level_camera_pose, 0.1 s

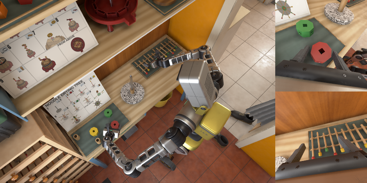R 77 1344 950, -51 64 57, 75 0 66, 110. L -203 1440 423, 14 65 75, 98 0 -18, 78. Base. Camera 1471, -2 90 44, 100 2 0
R519836487449564557575500566110 L449860356514565575598500482078 B500500500

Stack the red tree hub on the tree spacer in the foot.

L449860356514565575598500482038
